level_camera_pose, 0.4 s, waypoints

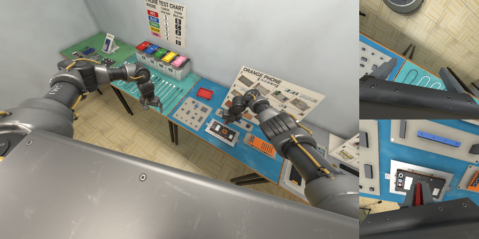R 330 749 423, 0 100 0, 99 0 -15, 16. L -179 672 480, 0 100 0, -97 0 26, 110. Base. Camera 841, 0 86 51, 100 0 0
R582687356500600500599500485016 L455668370500600500403500526110 B500500500

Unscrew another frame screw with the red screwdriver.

R582686356500600500570500429000
